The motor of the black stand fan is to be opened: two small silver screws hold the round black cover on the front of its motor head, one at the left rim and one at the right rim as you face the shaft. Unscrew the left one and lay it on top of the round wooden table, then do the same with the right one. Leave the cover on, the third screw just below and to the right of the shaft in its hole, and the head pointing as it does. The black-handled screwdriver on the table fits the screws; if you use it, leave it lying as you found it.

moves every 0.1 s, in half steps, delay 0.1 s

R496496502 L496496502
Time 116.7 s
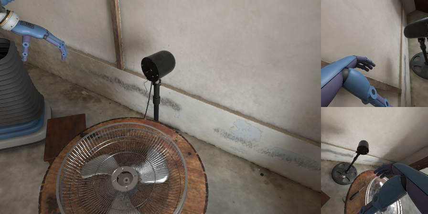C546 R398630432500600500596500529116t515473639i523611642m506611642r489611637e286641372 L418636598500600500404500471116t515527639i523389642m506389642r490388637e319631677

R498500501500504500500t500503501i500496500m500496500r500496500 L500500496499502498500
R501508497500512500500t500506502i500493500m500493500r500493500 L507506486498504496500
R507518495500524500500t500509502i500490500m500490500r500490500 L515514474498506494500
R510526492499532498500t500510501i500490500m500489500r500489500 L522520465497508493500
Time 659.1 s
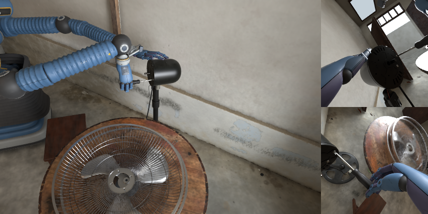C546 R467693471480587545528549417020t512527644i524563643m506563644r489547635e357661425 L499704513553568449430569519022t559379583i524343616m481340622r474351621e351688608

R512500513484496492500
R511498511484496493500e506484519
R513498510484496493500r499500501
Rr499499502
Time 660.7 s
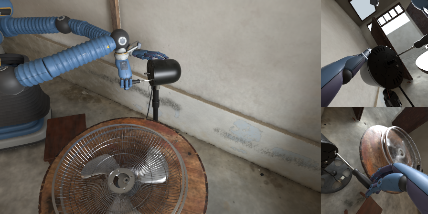C546 R467693472484594531531535411020t512527644i524563643m506563644r490547635e357657426 L499704513553568449430569519022t559379583i524343616m481340622r474351621e351688608

R512500513484496493500
R512500513484496493500
R511502511484496492500
R511502511484496492500
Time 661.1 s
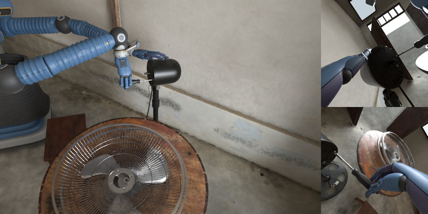C546 R467693472487597520533523408020t513527644i524563643m506563644r490547635e357655427 L499704513553568449430569519022t559379583i524343616m481340622r474351621e351688608

R510498513482498494500
R510500513482498494500e507486523
R513502510484496493500e507486521
R513502510484496493500
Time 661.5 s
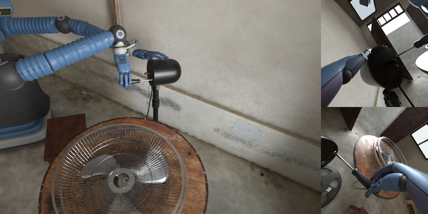C546 R467692472491599507534510406020t513527644i524563643m506562644r490547635e357652429 L499704513553568449430569519022t559379583i524343616m481340622r474351621e351688608

R511504511484496492500
R511502511484496493500
R512502508490496496500
hold
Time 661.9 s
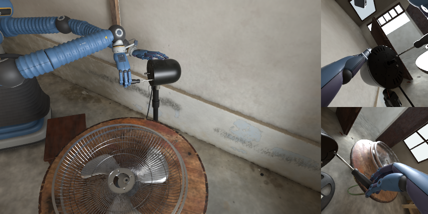C546 R467692472494600496535498406020t513527644i524563643m506562644r490547635e357650431 L499704513553568449430569519022t559379583i524343616m481340622r474351621e351688608

hold
hold
R513504505
hold
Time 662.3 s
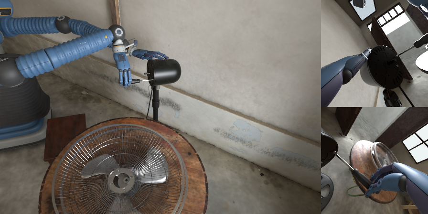C546 R467692472495600495535497406020t513527644i524563643m506562644r490547635e357650431 L499704513553568449430569519022t559379583i524343616m481340622r474351621e351688608

hold
L472550464
R510504504 L473546466493502535500
R508504503 L474544469
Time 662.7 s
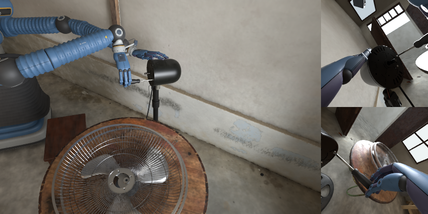C546 R467692472495600495535497406020t513527644i524563643m506562644r490547635e357650431 L499704513553568449430569519022t559379583i524343616m481340622r474351621e351688608

R506502504 L475540471492502534500
L476538473
R504500505 L475536476
L475536476
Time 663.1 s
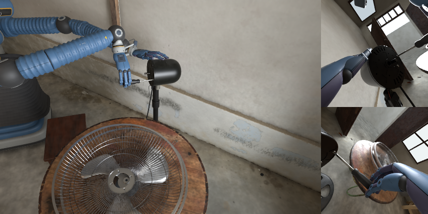C546 R466693472495600495535497406020t513527644i524563643m506562644r490547635e356650431 L499704513553567449431570519021t560379584i525344617m482342624r475352622e351689609

Rr499500501 L475536476
hold
hold
Rr499500501 L476538478493502531500
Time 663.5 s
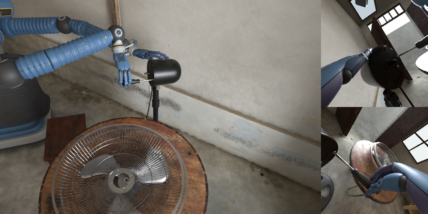C546 R466693472495600495535497406020t513527644i524563643m506562644r489546635e356650430 L499704513552568448430569518022t561380584i526345617m483341624r476352622e351689609

Rr500500501
Rr501501501
L476536478
L479532481494502528500
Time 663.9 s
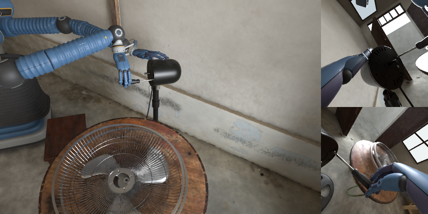C546 R466693472495600495535497406020t513527644i524563643m506562644r489546636e356650430 L499704513552567448429569518022t561380584i526345617m483341624r476352622e351689609

R503502503r500501499 L480530482
Rr500501498 L481528484494502526500
L481524486495502524500
R502500506 L482522488
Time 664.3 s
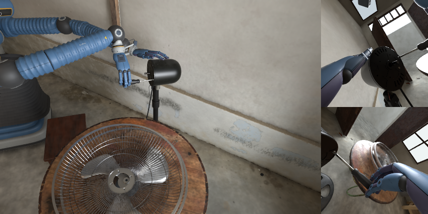C546 R466693472495600495535497406020t513527644i524563643m506562644r490547635e356650430 L499703513552566446429569517019t562380584i527348620m484344626r477354624e351689609

R502500504 L482520488497502523500
R502500504r500500501 L483520490498502520500
R502500504 L484522492
L484524492m494515507
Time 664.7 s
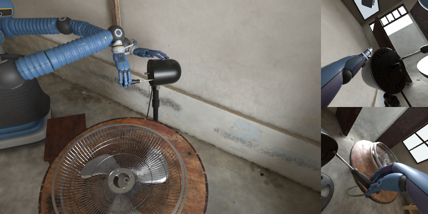C546 R466693472495600495535497406020t513527644i524563643m506562644r490547635e356650430 L500701513552566445428568514015t562380584i529352624m485347629r478358626e351690609

Lm494514507
hold
hold
hold
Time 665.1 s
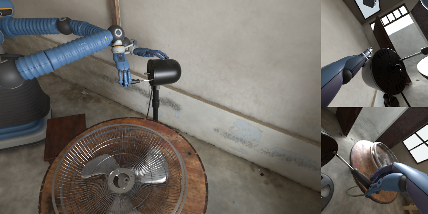C546 R466693472495600495535497407020t513527644i524563643m506562644r490547635e356650430 L500701513551565444428568514014t562380584i529353625m486348629r478359627e351690609

R499500503
R494500502e508516499 L482528492
R494500500e508522494
R493500499e508522494 L482528494
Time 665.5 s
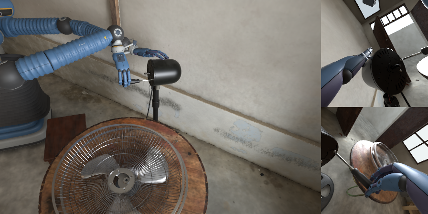C546 R466693472495600495536497407020t514527644i524563643m506562644r490547635e355651429 L499701513550566444427567514015t562380584i529353624m486348629r479358626e351690609

Rr500500501e508516499
hold
R499500503r501499501
Rr501499500
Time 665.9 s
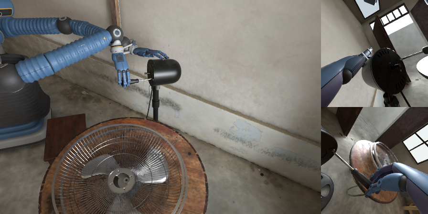C546 R465693472495600495536497407020t514527644i524563643m507563644r490547636e356653428 L499701513550566444427567514015t562380584i530353624m486347629r479358626e351690610

hold
hold
R500498496515502505500r499500499
R501498487532502510500r498501498
R503502481558504519500e504540479
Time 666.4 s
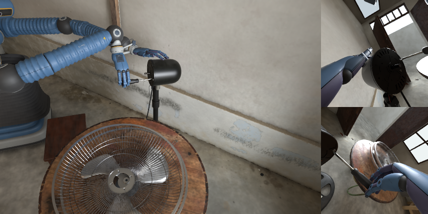C546 R465693472494600499536501407020t514527644i525563643m507562644r490547636e356654427 L499701513550566444427567514015t562380584i530353624m486347629r479358626e351690610

R503506481581506527500e507554475
R504510479597506531500e511566474 L484528492
R505516481604506533500r501500501e513582475
R505520485607508534500e518594480
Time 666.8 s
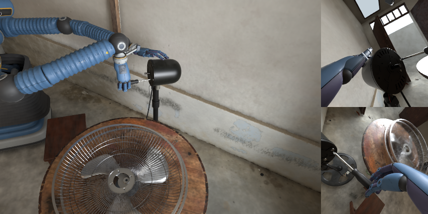C546 R465693471478584550527555421020t513527644i525562643m507563644r488547634e355663421 L499701513550566444427567514015t562380584i530353624m486347629r479358626e351690610

R504520488605508535500e518596486 L484526493
R501520491592506529500e514588488
R498514496575506523500
R497506499550504516500
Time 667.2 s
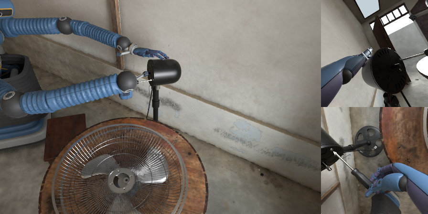C546 R465695470469523592506597478020t513527644i525562643m507563644r489548635e357681416 L499701513550566444427567514016t562380584i530352624m486347628r479358626e351690610

R499506498530502509500
hold
hold
L482526492
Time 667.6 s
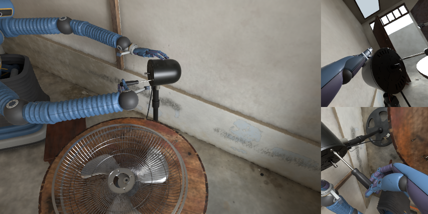C546 R465695470471496595498600503020t513527644i525563643m507563644r489548635e357689414 L499701513550566444427567514015t562380584i530352624m486347629r479358626e351690610

R498500501
R498500501 L484526492
hold
hold
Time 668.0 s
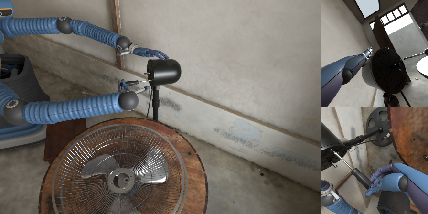C546 R465695470470496595498600503020t513527644i525563643m507563644r489548635e357689414 L499701513550566444427567514015t562380584i530352624m486347629r479358626e351690610

hold
R502496504
R504494505
R507496506
R506498504
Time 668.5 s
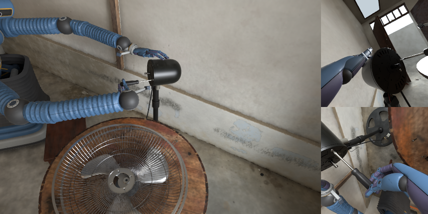C546 R466694470470496595498600503020t513527644i525563643m507563644r489548635e358688415 L499701513550566444427567514015t562380584i530352624m486347629r479358626e351690610

R504498505
R503496503r500499500
R503496503492500497500r501498500
R503494503482500494500
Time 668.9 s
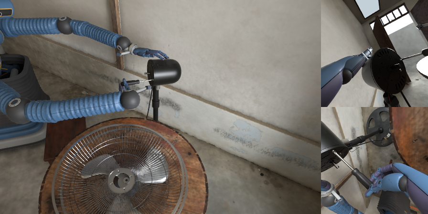C546 R466694470470496595498600503020t513527644i524563643m506563644r489547635e359688416 L499701513550566444427567514015t562380584i530352624m486347629r479358626e351690610

R503490503472498490500r501497500
R502488506465498488500
R501486508457498485500e508458520
R501486508450498484500e507452521
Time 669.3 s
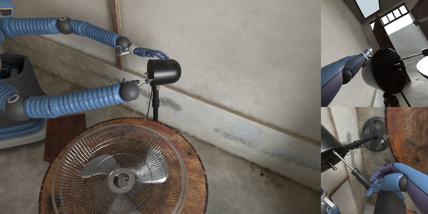C546 R466694470469515594504599486020t513527644i524563643m506562644r490547636e359683417 L499701513550566444427567514015t562380584i530352624m486347629r479358626e351690610

R502482506445496482500e504446524
R501484508442496481500
R502484510442496481500
R499488513442498481500
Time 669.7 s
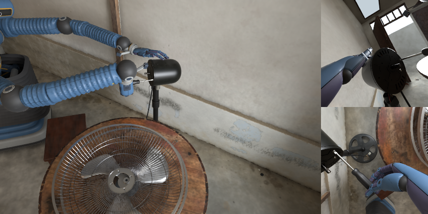C546 R466693471471551581516586451020t513527644i524563643m506562644r490546636e358672420 L499701513550566444427567514015t562380584i530352624m486347629r479358626e351690610

R499490513444498480500e499460518
R499490513444496480500e500458522
R499488513442496481500e502460525
R500490515442496481500e505464528
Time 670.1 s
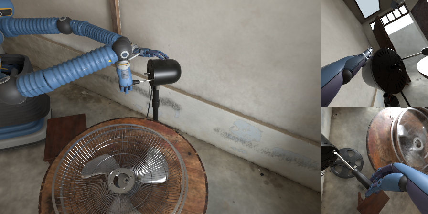C546 R466693471478582553526557422020t513527644i524563643m506562644r490546636e357663422 L499701513550566444427567514015t562380584i530352624m486347629r479358626e351690610

R499492513447496483500e504470526
R499496513452496483500e506474526
R500496511457496485500
R499494509462496487500
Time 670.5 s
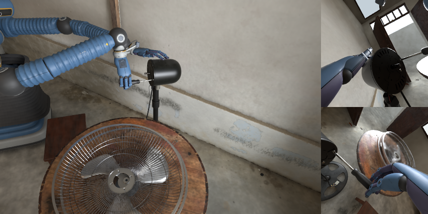C546 R466693471488598517533520408020t513527644i524563643m506562644r490546636e356656426 L499701513550566444427567514015t562380584i530352624m486347629r479358626e351690610

R500496511473498492500
R501498508482498494500
hold
hold
